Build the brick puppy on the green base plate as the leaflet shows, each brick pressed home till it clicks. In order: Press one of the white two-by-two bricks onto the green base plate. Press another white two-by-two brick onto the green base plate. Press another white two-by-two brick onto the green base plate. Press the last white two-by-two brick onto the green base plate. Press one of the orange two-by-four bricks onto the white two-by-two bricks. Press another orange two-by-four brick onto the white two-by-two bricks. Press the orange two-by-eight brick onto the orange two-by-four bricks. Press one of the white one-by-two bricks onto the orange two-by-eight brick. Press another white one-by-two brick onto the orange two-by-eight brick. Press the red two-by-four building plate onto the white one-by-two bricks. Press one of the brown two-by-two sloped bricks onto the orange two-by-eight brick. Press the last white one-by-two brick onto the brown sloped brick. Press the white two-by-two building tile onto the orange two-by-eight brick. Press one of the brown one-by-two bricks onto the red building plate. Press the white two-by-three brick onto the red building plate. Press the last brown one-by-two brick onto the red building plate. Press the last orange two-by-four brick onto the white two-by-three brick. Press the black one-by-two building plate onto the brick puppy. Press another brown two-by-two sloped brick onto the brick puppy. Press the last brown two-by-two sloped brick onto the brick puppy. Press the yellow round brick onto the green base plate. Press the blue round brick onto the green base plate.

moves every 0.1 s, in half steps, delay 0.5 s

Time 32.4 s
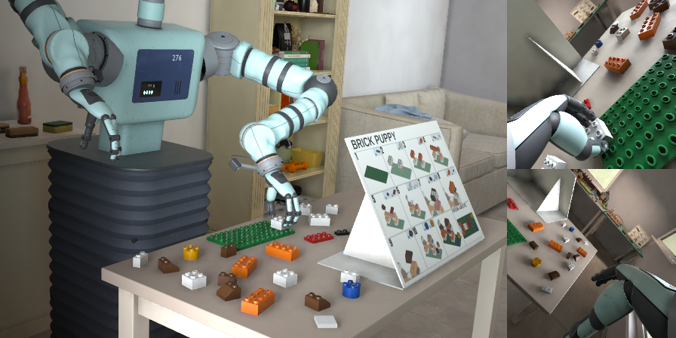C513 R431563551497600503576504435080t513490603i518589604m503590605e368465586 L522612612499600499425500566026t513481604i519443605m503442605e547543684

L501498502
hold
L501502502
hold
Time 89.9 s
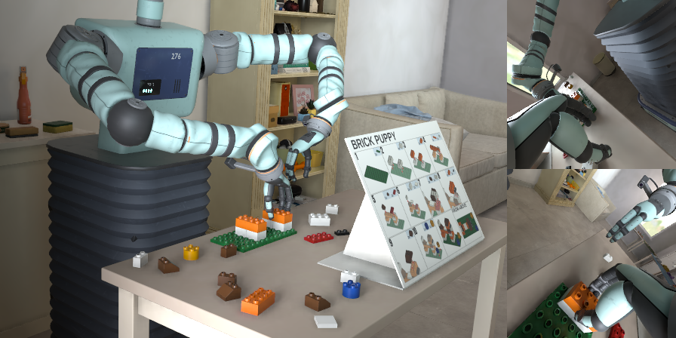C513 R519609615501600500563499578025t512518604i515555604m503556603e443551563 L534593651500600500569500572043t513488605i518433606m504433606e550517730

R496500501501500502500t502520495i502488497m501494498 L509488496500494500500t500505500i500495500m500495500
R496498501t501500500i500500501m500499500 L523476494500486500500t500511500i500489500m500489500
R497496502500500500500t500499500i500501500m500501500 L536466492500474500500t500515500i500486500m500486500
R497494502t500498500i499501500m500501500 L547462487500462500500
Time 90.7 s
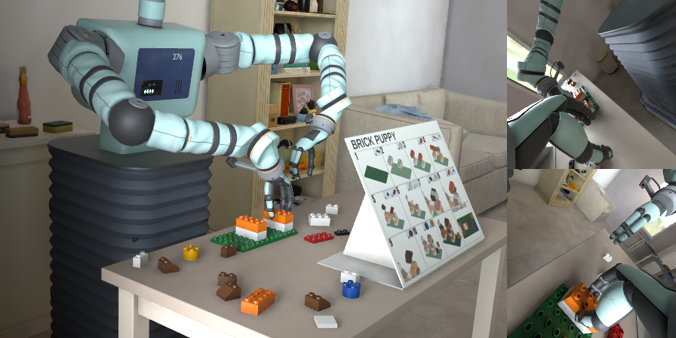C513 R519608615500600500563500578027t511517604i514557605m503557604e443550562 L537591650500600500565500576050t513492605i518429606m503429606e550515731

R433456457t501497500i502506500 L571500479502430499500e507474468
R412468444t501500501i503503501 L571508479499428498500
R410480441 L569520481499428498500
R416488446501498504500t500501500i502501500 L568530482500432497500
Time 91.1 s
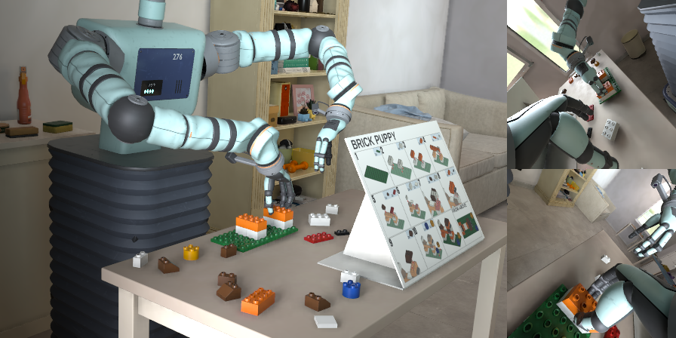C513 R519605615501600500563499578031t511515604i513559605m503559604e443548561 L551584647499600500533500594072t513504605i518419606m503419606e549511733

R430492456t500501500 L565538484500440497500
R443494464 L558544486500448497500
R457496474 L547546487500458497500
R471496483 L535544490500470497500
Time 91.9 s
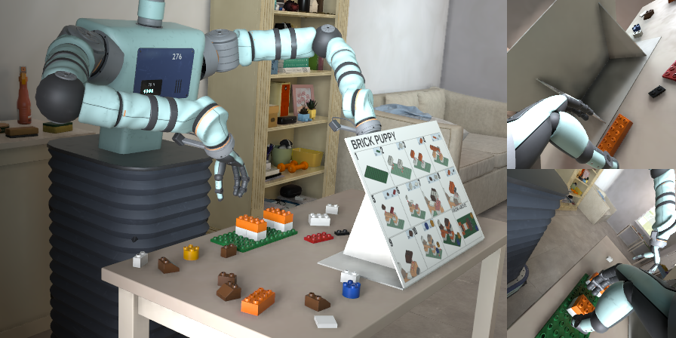C513 R490594596500600500563500578043t513511604i517567605m503567605e413538546 L582593639499600500437499578073t513504605i518419606m503419606e552512719

L497498502
hold
hold
hold
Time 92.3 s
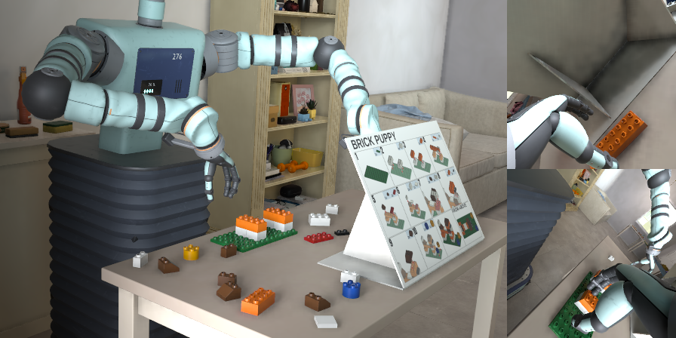C513 R486593593499600500563500578043t513511604i517567605m503567605e408537545 L588601637500600500425500566073t513504605i518419606m503419606e553519714

hold
hold
R500498503 L498498501
hold
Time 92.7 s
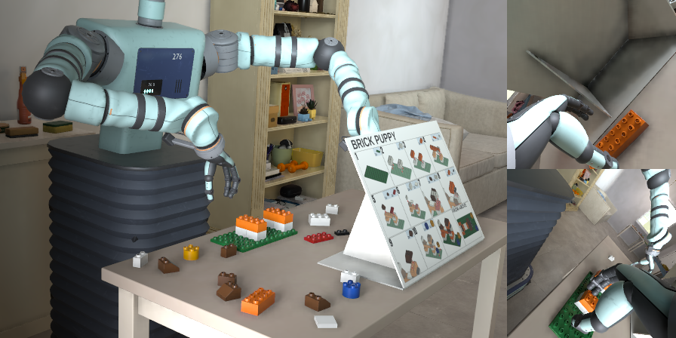C513 R486594593499600500563500578043t513511604i517567605m503567605e409537545 L588602637500600500425500566073t513504605i518419606m503419606e553519714

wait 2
L497512502t500495500i500504500m500505500
L494526502t500489500i500510500m500510500
L496538501t500489500i500511500m500511500
L498544501t500490500i500510500m500511500
L498536501500502500500t500490500i500510500m500512500
L498524501t500490500i500511500m500512500
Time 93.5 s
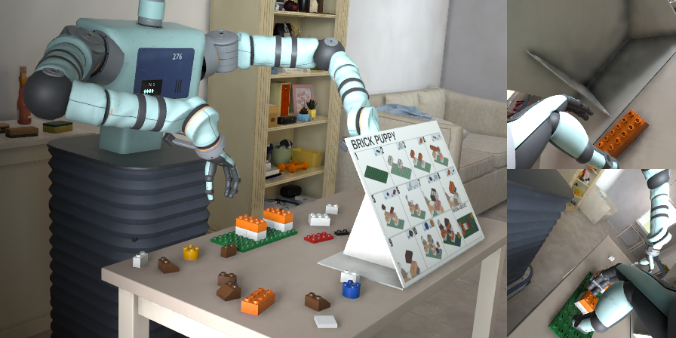C513 R486594594499600500563500578043t513511604i517567605m503567605e409537545 L588602637500600500425500566073t513504605i518419606m503419606e553519714

L497510502t500490500i500512500m500513500
L496500501t500490500i500507500m500506500
Lt500494500i500504500
Lt501488497i500509497m500504497
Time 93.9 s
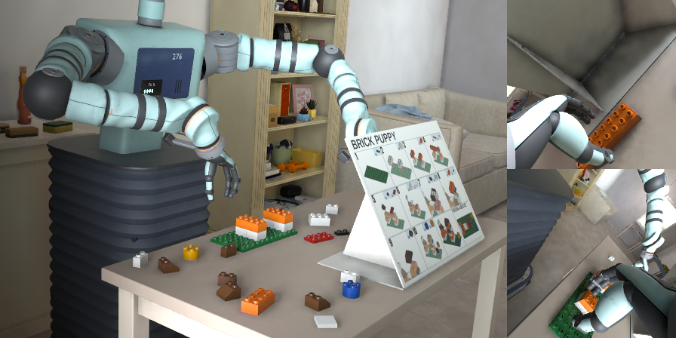C513 R486594594499600500563500578043t513511604i517567605m503567605e409537545 L588611637500600500425500566051t513493605i518430606m504429606e553525712

Lt502475491i500518493m500510495
Lt503466485i499524490m500514494
Li499522491m500512495
Lt504464485i499524491m501514496
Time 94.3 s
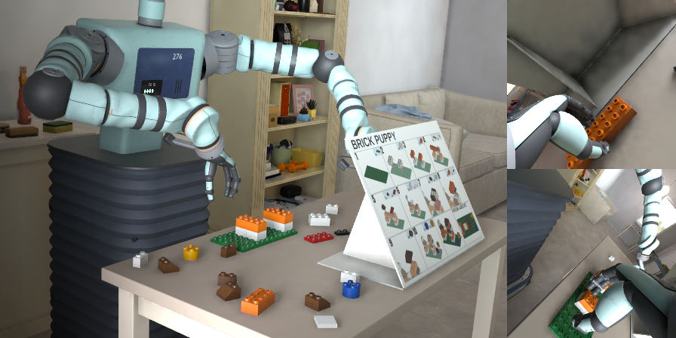C513 R486594594499600500563500578043t513511604i517567605m503567605e409537545 L588614637500600500425500567029t513483605i518442606m504442606e553528711

R500496500500502500500 L498494501
R509492491500510500500 L496480501m501514495e501482494
R519488482499522498500 L488464496t504467486i497522491e502474496
R530488474499538498500 L464458486t503471489i497518493m500512495
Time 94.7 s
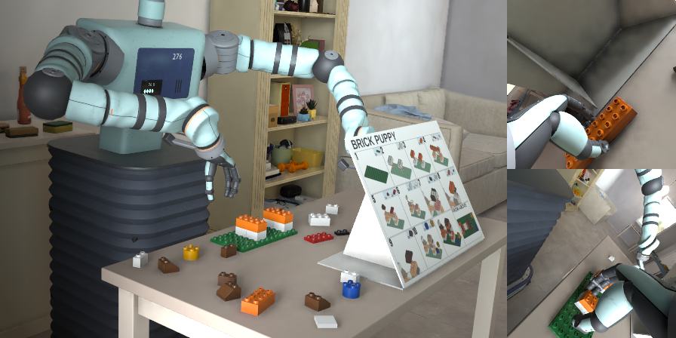C513 R486594594499600500563500578043t513511604i517567605m503567605e409537545 L588614637500600500425500567025t513481604i517444605m503443605e553528711

R539490465500550500500 L436458474502498499500t503474491i498516494m500510496
R544492462500560497500 L413462463t502476493i501515495m500508497
R546496461499564498500 L399468456t502477493i500514495
R542500466499558498500 L390474455t502478494i500514496e500496458
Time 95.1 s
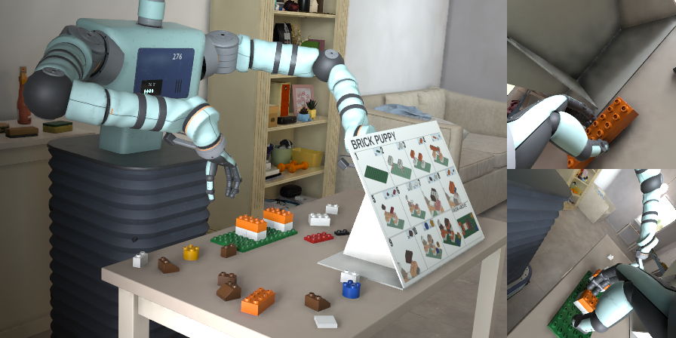C513 R488593593499600500565501576043t513511604i517567605m503567605e409536545 L588613637500600500425500567025t513482604i520444605m504443606e553526711

R535502470499548498500 L389478453t502479494i500513496e498498445
R526504477499534498500 L389482453t502476493i500515495e494506436
R517504486499522498500 L389484453501498502500t502473491i500517494m500509496e491510428
R508502494499510498500 L387488454t503468488i499520492m501511496e485512420
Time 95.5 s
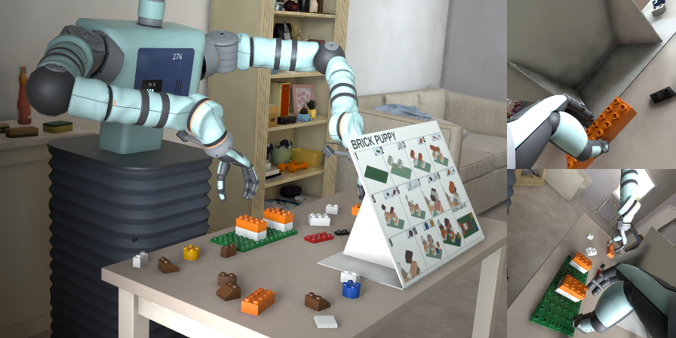C513 R496592585499600500588500548043t513511604i517567605m503567605e410535545 L575604631501600500425500566026t513482604i517444605m504444605e554522711

L389490453t503465486i499522491m501512495e479512414
L396490456t503464485i499523491m501513495e472510415
L404494460498500501500e468512420
L419498469t503466486i498522491m500512495
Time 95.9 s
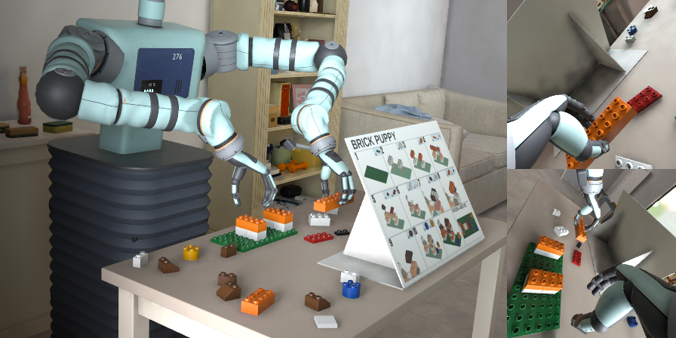C513 R505593578500600500599500511043t513511604i517567605m503567605e415537546 L548599619501600500425500566026t513482604i518444605m503444605e553522696

L437502476t504468488i495518493m499512495
L461508486t505472491i494515494m499510496
L481514494t506476493i496513496m499509497
L493510500t505478494i498512496m500508497
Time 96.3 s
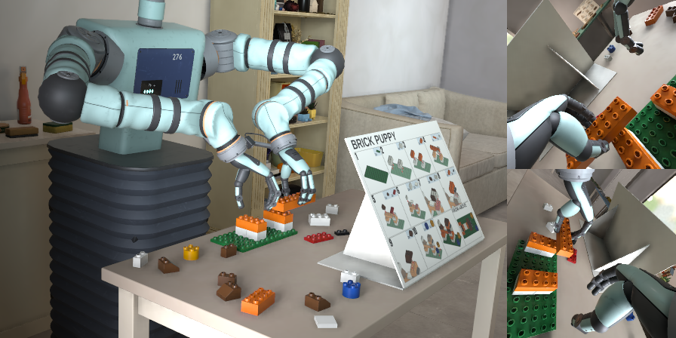C513 R505593577500600500600500509043t513511604i517567605m503567605e416538546 L527598610500600501424500565025t513482604i519444605m504444605e549524681

Lt504479494
Lm501507498
Lt501477493i500514495
Lt501471490i500519493m500510496
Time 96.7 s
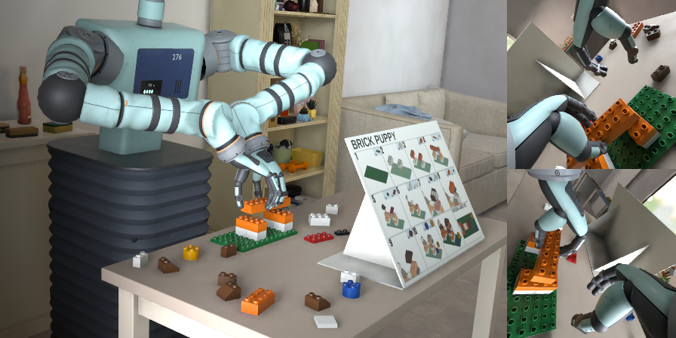C513 R505593577500600500600500509043t513511604i517567605m503567605e415538546 L512599604500600500424500565026t511482604i519445605m504444605e543527670

Lt502465486i500523491m500512495
Lt502464485i499524490m500513494
Lt503463484i498525489m501515494
Lt503463485i496524490
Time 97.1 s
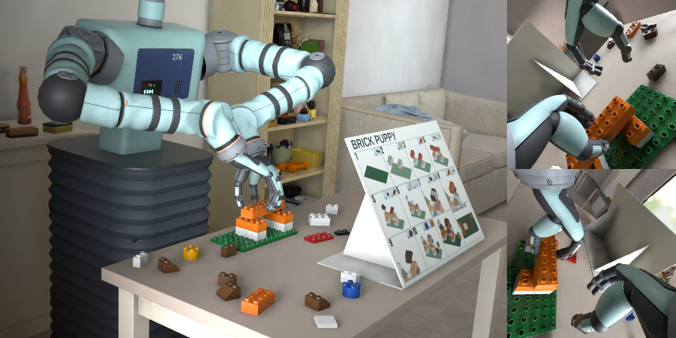C513 R505593577500600500600500509043t513511604i517567605m503567605e415538546 L512601604500600500424500565026t515482604i517443605m504444605e542528669

L502496503t504466487i496521492m500513495
Lt504470489i496519493m500512496
Lt504473492i497516495m500510497
Lt503476493i499514495m500509497
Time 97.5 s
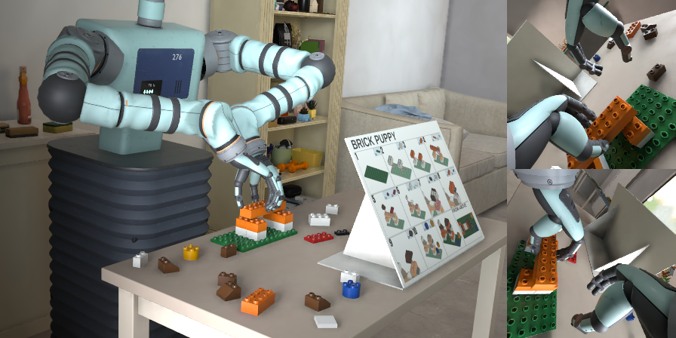C513 R505593577500600500600500509043t513511604i517567605m503567605e415538546 L512601604500600500424500565025t514482604i521444605m503444605e542528669

Lt502479494i500513496m500507497
Lt501483496i500511497m500506498
L501498504500502500500t500484496i500510497
L502500503500504500500t500481496i500512497m501507498
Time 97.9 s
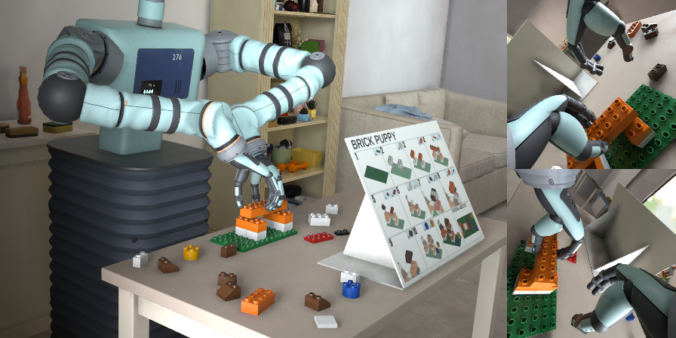C513 R505593577500600500600500509043t513511604i517567605m503567605e415538546 L512601604500600500424500565026t513483604i518445605m503444605e542528669

L502500503500504500500t501475493i500515495m501508497
L501498504500504500500t502467488i500520492m501511495
Lt502466487i499521492m500512495
hold
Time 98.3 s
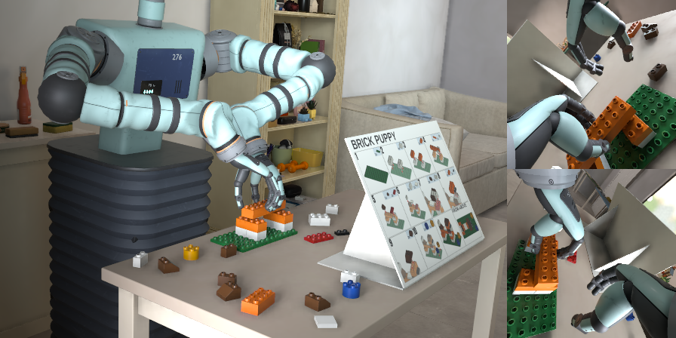C513 R505593577500600500600500509043t513511604i517567605m503567605e415538546 L512601604500600500424500565026t514483605i517444606m503445606e542528669

Lt502467488
Lt502469489i501520493m501511496
Lt501473491i501518494m501510496
Lt500476493i501515495m501508497
